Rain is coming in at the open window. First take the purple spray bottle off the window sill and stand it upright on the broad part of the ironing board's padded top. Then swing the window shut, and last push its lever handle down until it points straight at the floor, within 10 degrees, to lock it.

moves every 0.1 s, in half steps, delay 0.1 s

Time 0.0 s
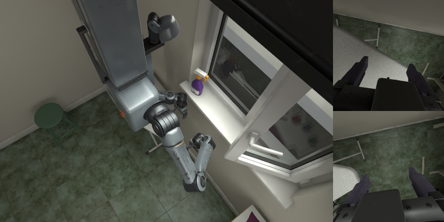C564 R543887366500600500557500418094e528789297 L518886439500600500557500418094e429818452

hold
B497501500
B488503500
B476506500
B464509500
B454512500
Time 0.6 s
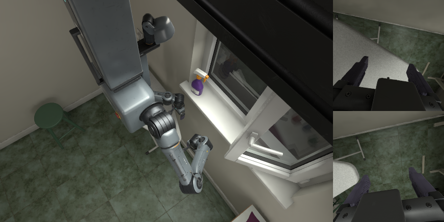C564 R537886364500600500557500418094e523789295 L512886436500600500557500418094e425818450

B447514500
B442515499
B439515499
B439515500
B442515500
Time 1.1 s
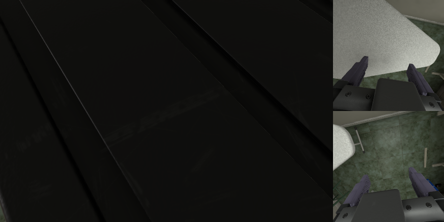C564 R506887352500600500557500418094e494789284 L481887425500600500557500418094e396818439

B446514500
B453512500
B463510500
B473507500
B485504500
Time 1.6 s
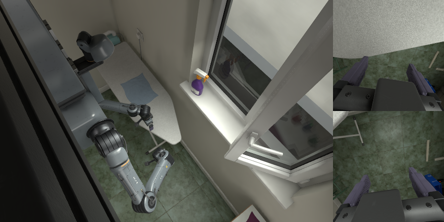C564 R481887343500600500557500418094e467789274 L456887416500600500557500418094e369818429

hold
hold
hold
hold
hold
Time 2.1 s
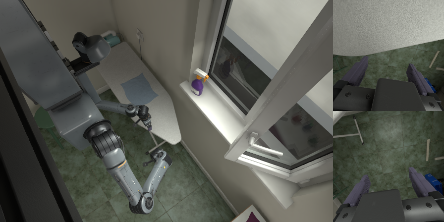C564 R479887342500600500557500418094e464789273 L454886415500600500557500418094e365818428

hold
L508490503503502497500
L517478506505502491500
L525468509508502488500
L529462508509504485500
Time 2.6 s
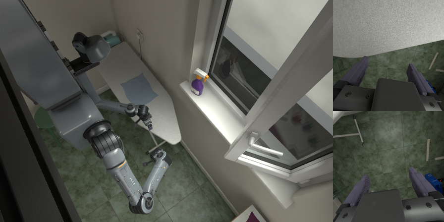C564 R479887342500600500557500418094e464789273 L457883416504600503556500417094e365818430

L534454510510504481500
L542444513513504478500
L550434517516506476500
L554428517517508474500
L557424518517508472500
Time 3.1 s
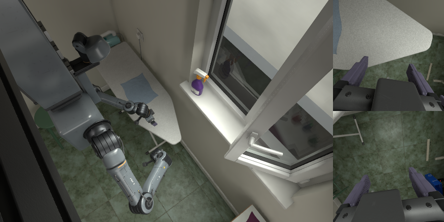C564 R479887342500600500557500418094e464789273 L468868419525596514552499414094e369817443

L559420517515506472500
L561416517516506474500
L561416517514506475500
L561416517512504476500
L561414517513504478500
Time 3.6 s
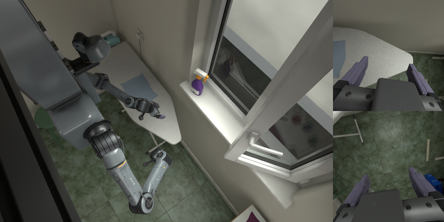C564 R479887342500600500557500418094e464789273 L484845424549584525547499411094e383809460

L561414517513504480500
L561412517511504480500
L560412515509504479500
L561412517509504479500
L560412515510504481500
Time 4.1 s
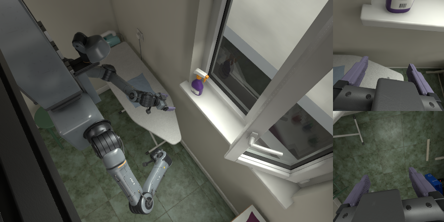C564 R479887342500600500557500418094e464789273 L501821428565569531543499410094e397798469

L558414515509504484500
L551422514507504484500
L546434512507504484500
L539444510506502487500
L532452509506502489500
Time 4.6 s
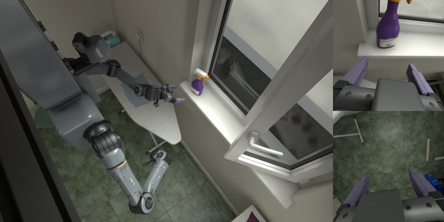C564 R479887342500600500557500418094e464789273 L516800431576556533540500408094e407789472

L525460507505502491500
L519470505504502494500
L512484502
L504496500499500498500
L500500500
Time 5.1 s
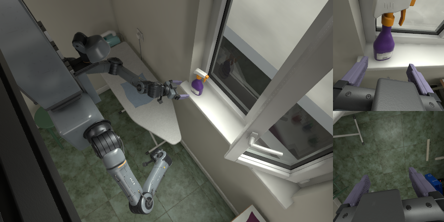C564 R479887342500600500557500418094e464789273 L521792433580550534539500408094e411785472

hold
L501502502
L507506508
L517514515500498500500
L526522522
L533528530500498500500
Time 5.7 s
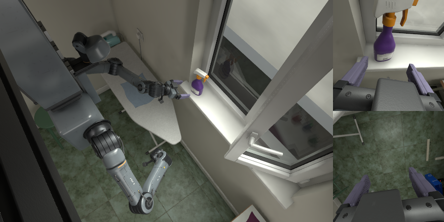C564 R479887342500600500557500418094e464789273 L523793435580550534539500408094e411785472

L539532534500496500500
L544534534
L547534531e514496486
L546534529e517494484
L546530524
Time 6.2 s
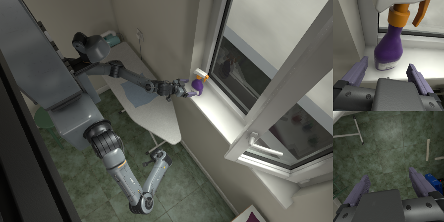C564 R479887342500600500557500418094e464788273 L534802443579550536541500409094e413786468

L542526520500500500500
L535520516
L528518515
L519514510
L513508506
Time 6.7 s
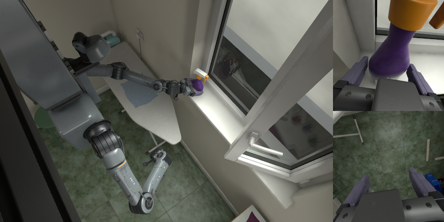C564 R479887342500600500557500418094e464788273 L545809448579550536541500409094e418785462

L507504501
L503502501
hold
hold
L500500500500500500492
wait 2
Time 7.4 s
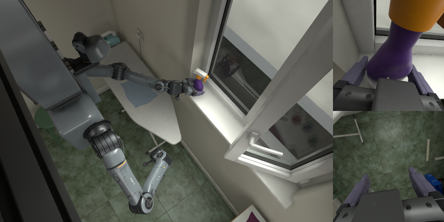C564 R479887342500600500557500418094e464788273 L547810449579550536541500409094e419784461

hold
hold
L500500500500500500492
hold
L500500500500500500492
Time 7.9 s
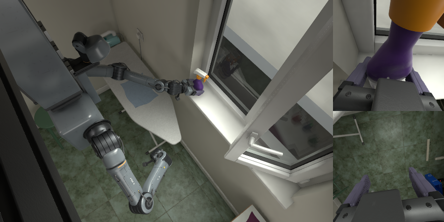C564 R479887342500600500557500418094e464788273 L547810449579550536541500409082e419784461

hold
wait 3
L497492497
L493482492
L486474486
L478472478
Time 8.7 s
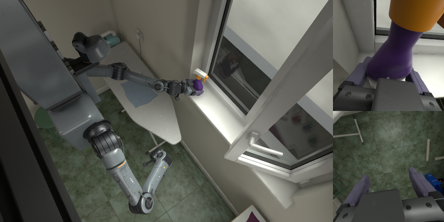C564 R479887342500600500557500418094e464788273 L546809449579550536541500409081e418785462

L467472466
L457470457
L446476451
L439484449
L434496460500498500500
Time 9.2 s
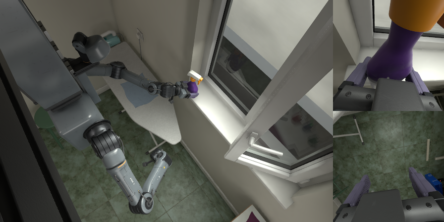C564 R479887342500600500557500418094e464788273 L535802439579550536541500409081e415786465

L432504476500496500500
L430512498500494500500
L430520519500492500500
L432528545500490500500
L432532562501488502500
